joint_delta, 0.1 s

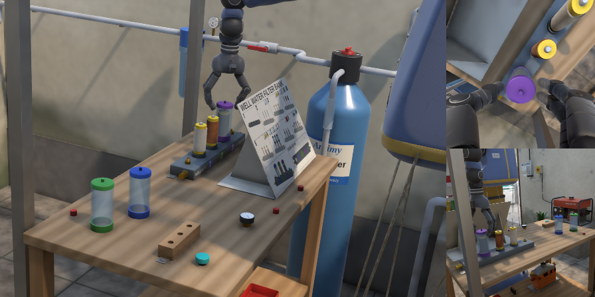R joints 86 56 -102 82 -74 -1 85, 800 -539 169, 0 0 -100, 85 52 0, 63, tips 0 -43 176, 15 42 178, -15 43 178. Torso joints 877. Base. Camera -21 1427 798, 36 -87 -35, -91 -41 8

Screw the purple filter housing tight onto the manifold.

R521497465501516514255501t500500500i500501500m500500500 B500500500
